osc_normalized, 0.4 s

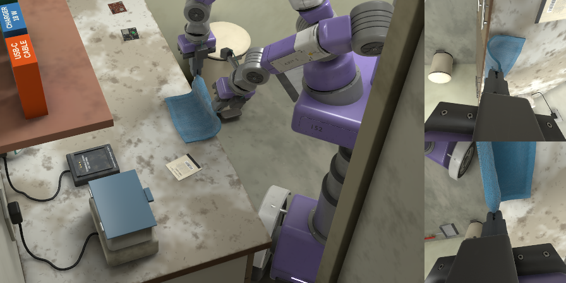R 71 -496 940, -3 -2 -100, 69 -73 0, 3. L 183 -386 945, -11 -47 -88, 67 -68 28, 2. Camera 1368 25 2164, -64 -23 -74, -37 93 4

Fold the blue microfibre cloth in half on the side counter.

[-0.032, 0.028, -0.046, 0.000, 0.000, 0.000, 0.92, -0.032, 0.028, -0.038, 0.000, 0.000, 0.000, 0.92]
